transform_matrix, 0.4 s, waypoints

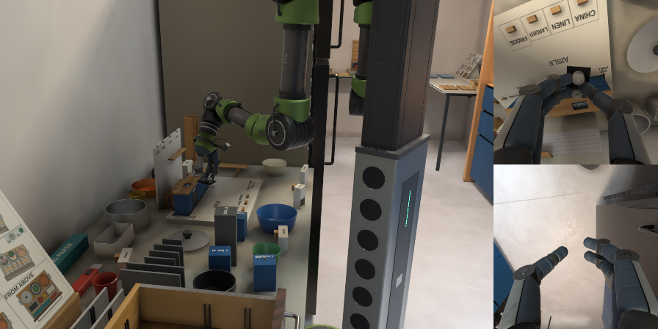R 171 -618 150, 0 0 -100, 88 48 0, 23, tips 0 -21 146, 12 20 147, -12 20 147. L 420 204 140, 4 -3 -100, -16 99 -4, 8, tips 0 13 145, 12 -12 146, -12 -12 146. Base. Camera -543 1169 640, 60 -73 -32, -77 -63 0
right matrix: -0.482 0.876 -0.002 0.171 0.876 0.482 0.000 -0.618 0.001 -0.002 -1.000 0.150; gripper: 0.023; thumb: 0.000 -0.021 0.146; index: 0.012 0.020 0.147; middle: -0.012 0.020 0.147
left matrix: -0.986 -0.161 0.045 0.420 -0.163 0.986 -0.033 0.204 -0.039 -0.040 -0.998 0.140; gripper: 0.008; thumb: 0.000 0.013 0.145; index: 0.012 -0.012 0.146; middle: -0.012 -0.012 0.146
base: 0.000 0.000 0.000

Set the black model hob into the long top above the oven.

right matrix: -0.485 0.874 -0.005 0.172 0.874 0.485 -0.004 -0.619 -0.001 -0.007 -1.000 0.150; gripper: 0.024
left matrix: -0.937 0.344 0.061 0.450 0.343 0.939 -0.026 0.215 -0.066 -0.004 -0.998 0.150; gripper: 0.000; thumb: 0.000 0.008 0.143; index: 0.012 -0.008 0.145; middle: -0.012 -0.008 0.145
